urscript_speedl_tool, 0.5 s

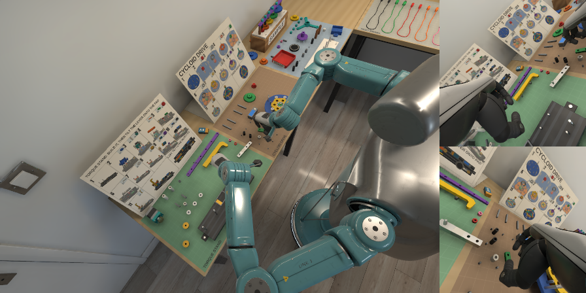R 79 867 540, 0 100 1, -57 -1 82, 14, tips 18 26 106, 18 67 108, 7 43 74. L -85 791 322, 0 100 0, 63 0 -78, 10, tips 17 -29 107, 17 -64 108, 7 -44 74. Base. Camera 916, -11 87 47, 99 13 0

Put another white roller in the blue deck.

speedl(in_tool([0.007, 0.000, 0.016, 0.00, 0.00, 0.00]), a=5) # right
rq_move(217) # right
set_thumb([0.000, 0.000, 0.000]) # right
set_index([0.000, 0.000, 0.000]) # right
set_middle([0.000, 0.000, 0.000]) # right
speedl(in_tool([0.000, 0.000, 0.000, 0.00, 0.00, 0.00]), a=5) # left
rq_move(228) # left
set_thumb([0.000, 0.000, 0.000]) # left
set_index([0.000, 0.000, 0.000]) # left
set_middle([0.000, 0.000, 0.000]) # left
set_base([0.000, 0.000, 0.000])
